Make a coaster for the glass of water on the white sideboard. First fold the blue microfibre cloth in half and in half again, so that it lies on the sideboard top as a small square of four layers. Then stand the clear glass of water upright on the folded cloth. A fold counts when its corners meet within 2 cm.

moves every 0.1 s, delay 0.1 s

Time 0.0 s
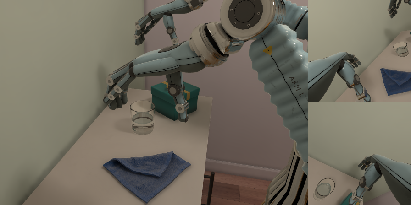C527 R505554459500600500410500544108t516523626i525655627m507655627r489656622l472656603e580520506 L502559361500600500590500456108t516477626i525345627m507345627r489344622l472344603e573567309

hold
Li499500500m500502500
Li497500500m499522502r500512503l500503502
Li494500500m498556492r499548501l502530515
Li493500500m500573472r500579478l507571508
Lm502560455r501575450l509587472
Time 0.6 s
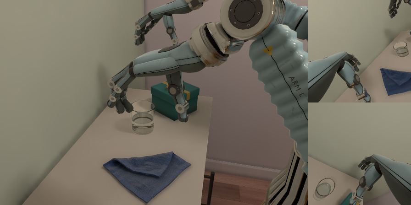C527 R505554459500600500410500544108t516523626i525655627m507655627r489656622l472656603e580520506 L502559361500600500590500456088t516477626i519345627m505400619r488394622l475378618e573567309

Li497500500r502543453l504560448
Lr501514472l502523457
Lm500503494r501502492l501503482
Ll502500497
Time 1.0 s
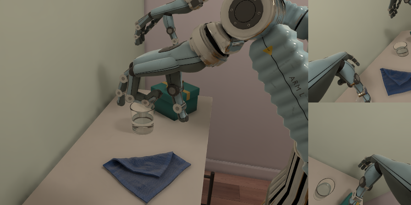C527 R505554459500600500410500544108t516523626i525655627m507655627r489656622l472656603e580520506 L502559361500600500590500456073t516477627i516345627m507430584r490437575l479439569e573567309

Lr501500498l502500497
Lr500500498
Ri499500500m500498500 Ll501500497
Ri497500500m499478502r500488503l500497502 Ll501500497
Ri494500500m498444491r499453501l502470515
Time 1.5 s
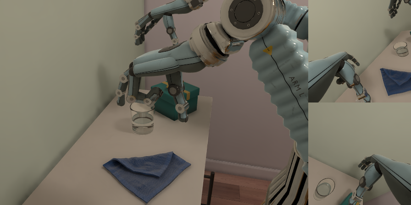C527 R505554459500600500410500544108t516523626i524655627m507654627r489656623l472656603e580520506 L502559361500600500590500456073t516477626i516345627m507431582r491437571l480439565e573567309

Ri493500500m500427472r500421478l507429508 Ll501500498
Rm502440455r501425450l509413473
Ri497500500r501456452l504440449
Rr501487476l502477457
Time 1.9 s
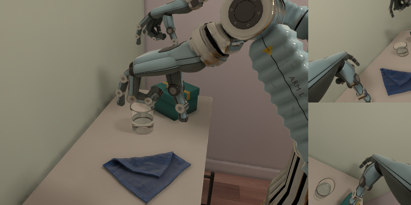C527 R505554459500600500410500544075t516522626i517655627m507571587r489566581l479563586e580520506 L502559361500600500590500456073t516477626i516345627m507431582r491437571l479439564e573567309

Rt500499500m500498494r501498492l501497481
Rl502500497
Rt500500499l502500497
Rt500500499r500500497
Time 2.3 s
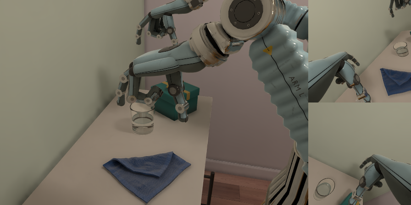C527 R505554459500600500410500544074t516521626i516655627m507569582r490564574l479561568e580520506 L502559361500600500590500456073t516477626i516345627m507431582r491437571l479439564e573567309

Rt500501500l501500497
Rl501500497
hold
Rl501500498
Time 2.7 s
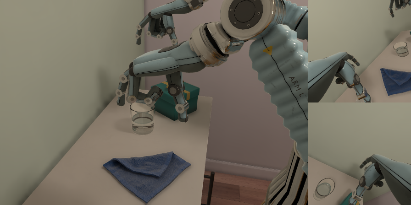C527 R505554459500600500410500544073t516522626i516655627m507569582r490563571l479561564e580520506 L502559361500600500590500456073t516477626i516345627m507431582r491437571l479439564e573567309

hold
R501500500t500506500i500494500 Lt500495500i500506500
R502502497t500509502i500488500 L500502500500501500500t500492502i500512500
R503504492500499500500t500510501i500488500 L501504501500502500500t500490501i500512500
R506508485500497501500t500510500i500488500 L501507501501503500500t500490500i500512500
